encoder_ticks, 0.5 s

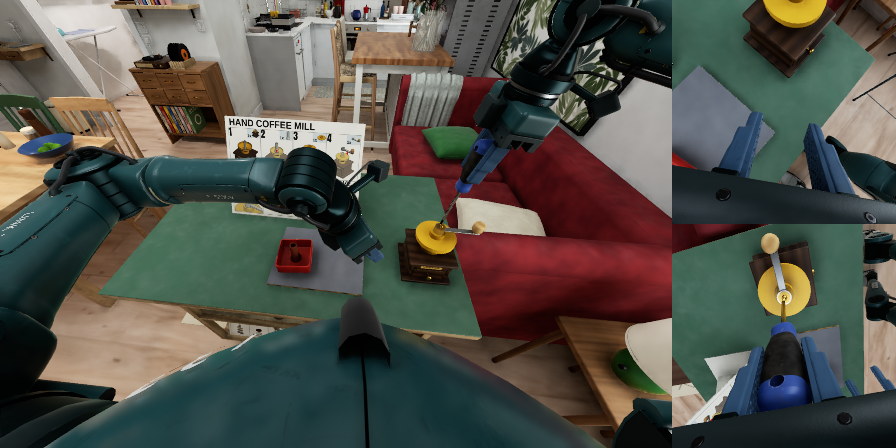R joints 109 49 -91 100 -74 93 -36, 463 -205 1167, 5 12 -99, -100 4 -5, 32. L joints 79 28 -82 125 -113 73 36, 363 -36 1055, 23 -45 -86, -89 -46 0, 40. Torso joints 470. Base. Head 5 48. Camera 107 7 1396, 67 6 -74, 9 -100 0
3283,2608,1011,3188,1207,3107,1643,32,2949,2362,1117,3474,759,2878,2454,40,470,0,0,2048,2104,2595

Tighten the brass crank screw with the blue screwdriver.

3238,2567,1063,3128,1217,3195,905,0,2950,2362,1118,3474,761,2878,2454,40,469,0,0,2048,2104,2594
